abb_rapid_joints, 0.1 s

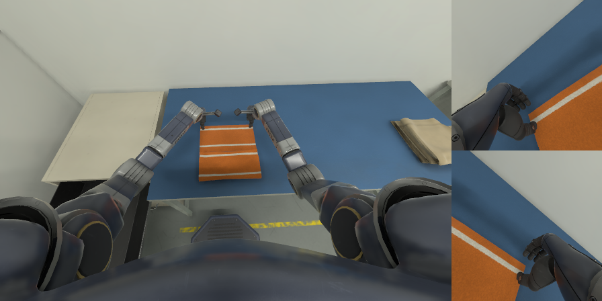R joints 16 37 -37 62 10 -58 20, 640 -162 258, 0 0 -100, 100 -1 0, 35, tips 15 22 125, 21 71 125, 4 71 125, -12 72 122, -27 74 109. L joints 14 44 -56 60 13 -58 38, 638 91 261, 0 0 -100, -100 0 0, 34, tips 15 -22 125, 21 -71 125, 4 -72 125, -12 -72 122, -28 -74 110. Torso joints 648. Base. Head -3 60. Camera 101 -3 904, 49 -3 -87, -5 -100 0
T_ROB_R: MoveAbsJ [16.0,37.3,-37.3,62.1,9.7,-57.7,20.0], vmax, fine, tool0;
T_ROB_R: g_MoveTo 34.6;
T_ROB_R: Set_thumb [15.1,21.7,124.6];
T_ROB_R: Set_index [21.0,71.4,125.3];
T_ROB_R: Set_middle [3.9,71.3,125.4];
T_ROB_R: Set_ring [-12.4,72.0,121.5];
T_ROB_R: Set_little [-27.4,74.0,109.2];
T_ROB_L: MoveAbsJ [13.9,44.4,-55.8,59.9,13.4,-57.9,38.1], vmax, fine, tool0;
T_ROB_L: g_MoveTo 34.4;
T_ROB_L: Set_thumb [15.3,-22.0,124.7];
T_ROB_L: Set_index [21.0,-71.3,125.3];
T_ROB_L: Set_middle [4.3,-71.5,125.4];
T_ROB_L: Set_ring [-12.4,-72.3,121.9];
T_ROB_L: Set_little [-27.9,-74.3,109.5];
Set_torso [648.4];
Set_base [0.0,0.0,0.0];
Set_head [-2.9,60.2];

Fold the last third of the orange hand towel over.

T_ROB_R: MoveAbsJ [16.0,37.2,-37.3,62.0,9.7,-57.6,20.0], vmax, fine, tool0;
T_ROB_R: g_MoveTo 34.8;
T_ROB_R: Set_thumb [14.8,21.7,124.6];
T_ROB_R: Set_index [21.1,71.3,125.3];
T_ROB_R: Set_middle [3.9,71.2,125.4];
T_ROB_R: Set_ring [-12.4,72.7,121.6];
T_ROB_R: Set_little [-27.0,74.4,109.2];
T_ROB_L: MoveAbsJ [13.9,44.3,-55.8,59.7,13.2,-57.7,38.1], vmax, fine, tool0;
T_ROB_L: Set_thumb [15.2,-22.0,124.7];
T_ROB_L: Set_index [21.0,-71.2,125.3];
T_ROB_L: Set_ring [-12.4,-73.1,121.9];
T_ROB_L: Set_little [-27.8,-74.9,109.5];
Set_base [0.0,0.1,0.0];
